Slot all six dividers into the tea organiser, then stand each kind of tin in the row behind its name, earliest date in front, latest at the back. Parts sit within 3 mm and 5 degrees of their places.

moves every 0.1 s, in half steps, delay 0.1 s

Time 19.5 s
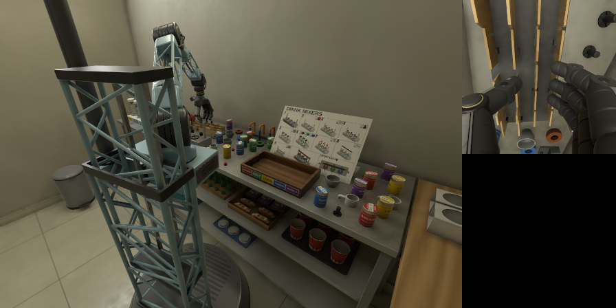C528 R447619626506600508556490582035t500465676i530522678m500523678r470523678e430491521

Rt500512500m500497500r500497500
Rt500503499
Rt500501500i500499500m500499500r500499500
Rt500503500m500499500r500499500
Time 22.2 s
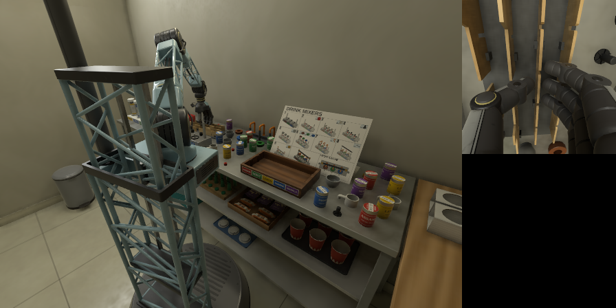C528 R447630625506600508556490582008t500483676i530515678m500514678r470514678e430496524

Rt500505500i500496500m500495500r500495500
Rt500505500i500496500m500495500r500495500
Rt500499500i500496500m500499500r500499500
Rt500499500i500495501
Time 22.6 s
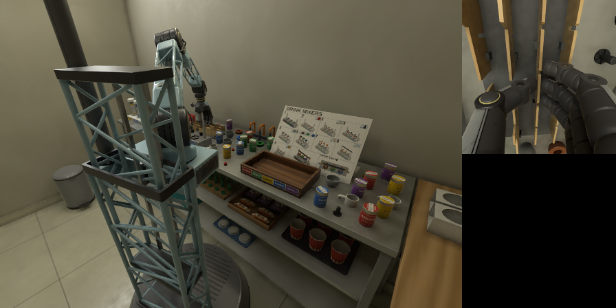C528 R447630625506599508556490582001t500486676i530511678m500510679r470510679e430496524

R500500500t500504498i500500499m500498499r500498499
Rt500510496i500499498m500495498r500495498
Rt500514495i500497498m500494498r500494498
Rt500513495i500495498m500493498r500493498
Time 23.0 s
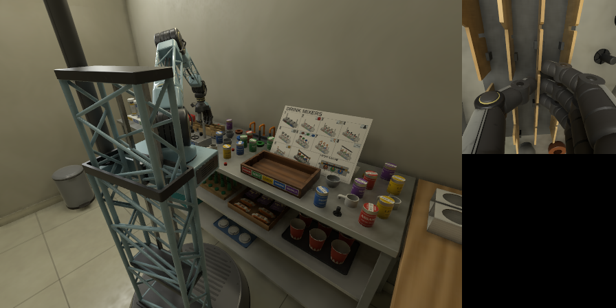C528 R447630625506600508556490582000t500487676i530511678m500510678r470510678e430496524

Rm500493497
Rt500511495i500494498r500493497
hold
hold
R500474500
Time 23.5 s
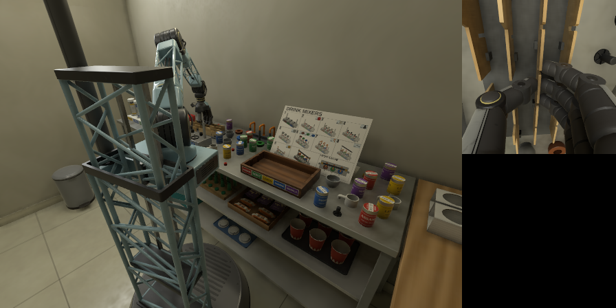C528 R447630626506600508556490582000t500488676i530510678m500510678r470509678e430496524

R501446498
R505416489
R515406479e501444458
R532414456
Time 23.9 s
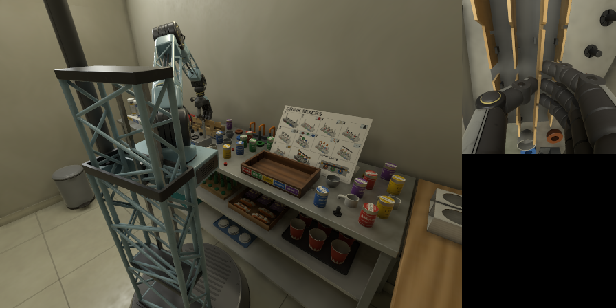C528 R449615623506599509556490582000t500488676i530511678m500510678r470509678e431487518

R547434434
R560460418500502500500
R565480412
R564494409
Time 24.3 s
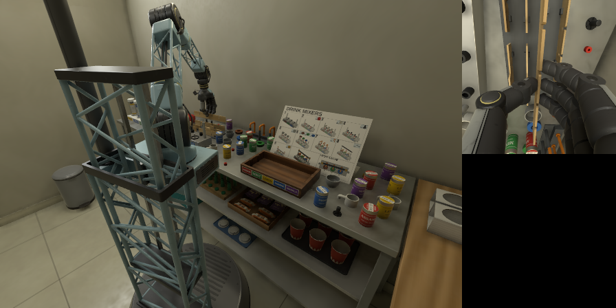C528 R460605607506599510557489582000t500488676i530511678m500510678r470509678e436473506

R564500409497502501500
R567500408497504501500
R567500408
R567500408500502500500
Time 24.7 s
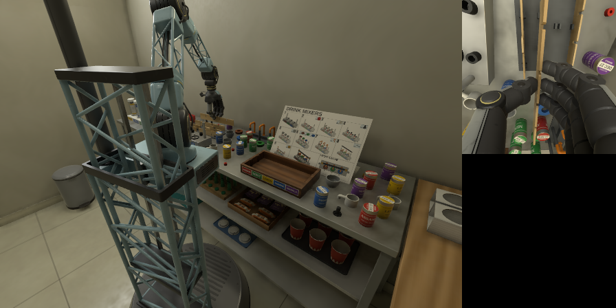C528 R474605588505599509558490581000t500488676i530511678m500510678r470509678e443463495

R564500409500504500500
R564500409
R565500407498502499500
R567500408498502499500
